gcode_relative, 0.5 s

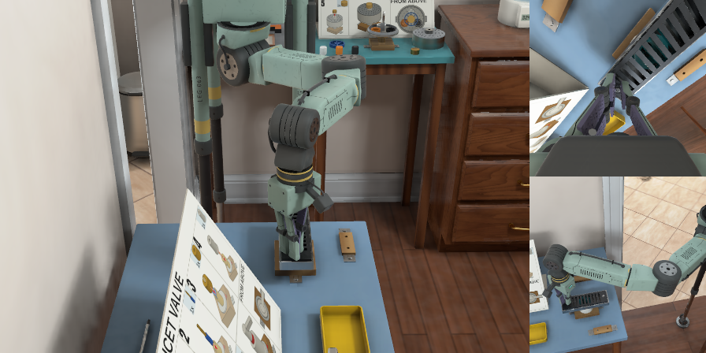R 838 138 909, 0 0 -100, -70 71 0, 8. Base. Camera 1890 156 1674, -86 -6 -51, -6 100 -1

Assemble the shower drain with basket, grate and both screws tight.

G91 G1 X-1.0 Y2.3 Z0.1 A-0.1 B0.0 C-24.1 S0.0
